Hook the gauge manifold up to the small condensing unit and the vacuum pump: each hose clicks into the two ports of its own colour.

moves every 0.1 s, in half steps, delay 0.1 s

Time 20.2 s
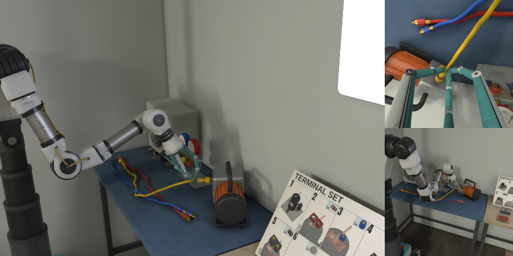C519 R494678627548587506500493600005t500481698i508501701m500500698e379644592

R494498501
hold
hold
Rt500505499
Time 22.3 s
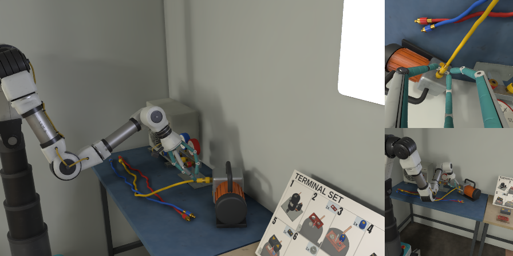C519 R493673627550587507497493600027t500462699i510505700m491505699e378644591

R395468561500456498500
R378482585500446498500e440518472
R370492603500438498500e440516474
R370498616502436498500e447514480
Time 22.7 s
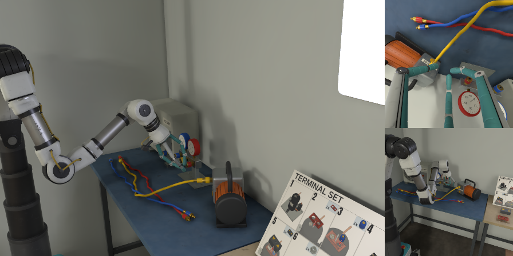C519 R479667636548586517477494597027t500462699i510505700m491505699e371646587

R373502620503434496500e457510480
R377506621502434498500e467506481
R379508621502434498500e478504488
R379510623502434498500e487502493
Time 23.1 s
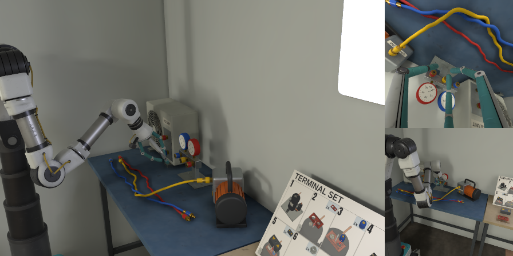C519 R456667659539585536440494580027t500462699i510505700m491505699e363648584

R380514626504434499500e492502498
R380518626504434499500e499500504
R383520624504434499500e508500512
R383524624504434499500e515500519
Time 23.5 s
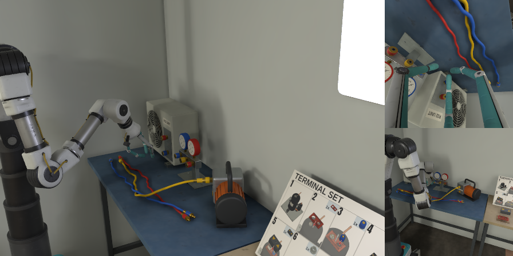C519 R438669677526584547418494557027t500462699i510505700m491505699e362648584

R384526626504434499500e519498530
R384530626504434501500e523498539
R386534627504434501500e527496548
R387538625504434501500e530494557
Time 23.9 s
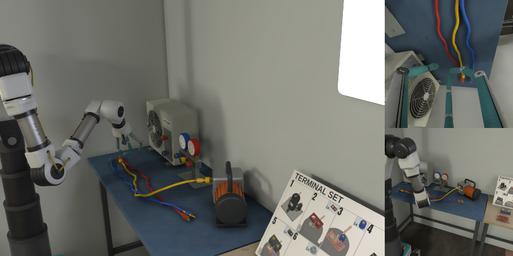C519 R418674698508583555403494523027t500462699i510505700m491505699e364648589

R388542625504434501500e530492567
R391546622504436501500e529490573
R402548609504446501500e521490571
R418548590504460501500e511492561
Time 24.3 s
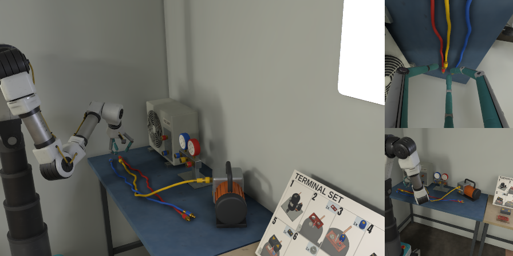C519 R399681719487582556401493486027t500462699i510505700m491505699e369647600

R438540568504476501500e499496547
R454534546502486500500
R470524529
R482516517
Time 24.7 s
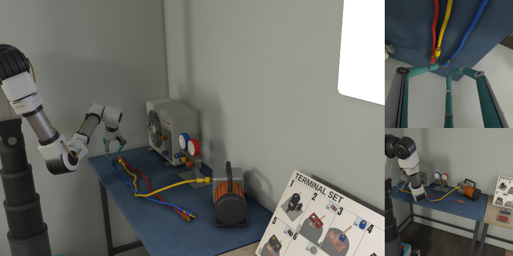C519 R386689732476581553406493468027t500462699i510505700m491505699e369646610

R490508510
R493504505
hold
hold
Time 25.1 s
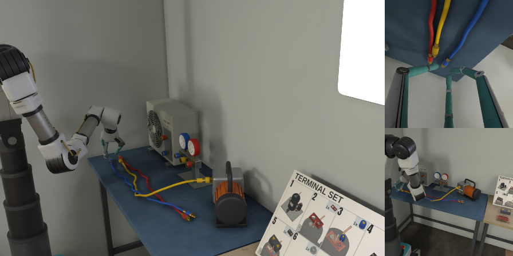C519 R385690734475581553406493467027t500462699i510505700m491505699e369646611

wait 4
R498500500
hold
hold
R498520502500504500500t500505500i495498500m504498500
R497538504500508500500
R495552503500510500500i495498500
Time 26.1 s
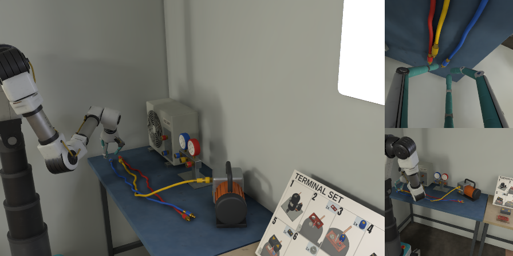C519 R385691733476581553406493467025t500463699i509505700m491505699e369646611

R496552501500508500500t500505500i496498500m504498500
R496542501m504498500
R498530500t500505500
R500518502t500504500i497499499
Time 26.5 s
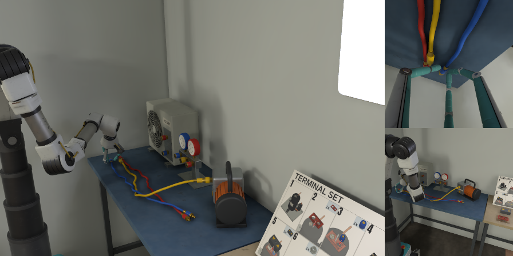C519 R385699734478581554404493472015t500470699i505503700m495503700e366647610

R502510502t500504500i497499499
R502506502t500504500
R502502502t500504500
Rt500504500
